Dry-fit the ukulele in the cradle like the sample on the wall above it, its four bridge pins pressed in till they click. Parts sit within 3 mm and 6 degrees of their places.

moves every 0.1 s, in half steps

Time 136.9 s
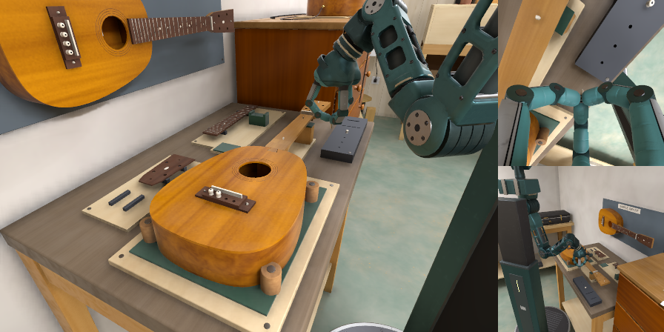C529 R548563408501600501593499464003t500490636i509505637m492505637e573542347

R433486416498466502500
R435488414498466500500
R437490414498468500500
R438490412498468502500
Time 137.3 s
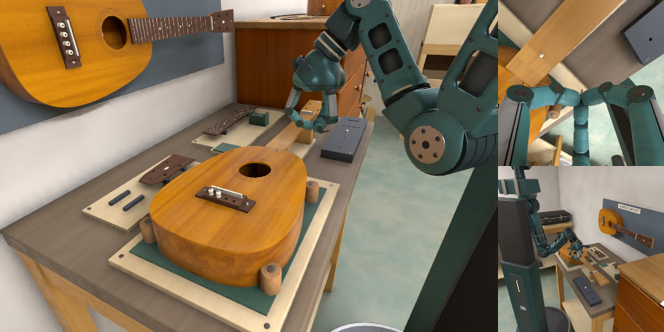C529 R534561389501600501599499488003t500490636i509505637m492505637e571544339

R440492410498466502500
R444494411498466502500
R446496409498468500500
R444498409498468500500
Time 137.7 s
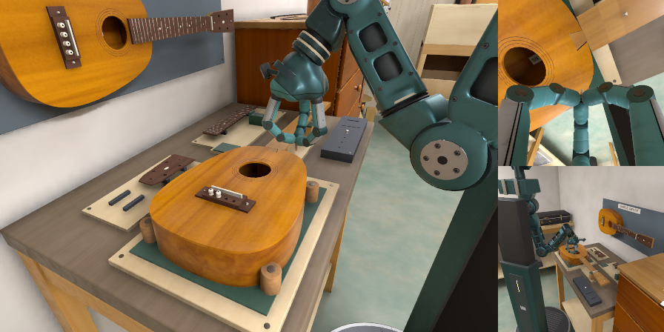C529 R522559369501600501599499514003t500490636i509505637m492505637e570545333

R442498408498466502500
R440498412498466502500
R431500422498468502500
R422500431498468502500
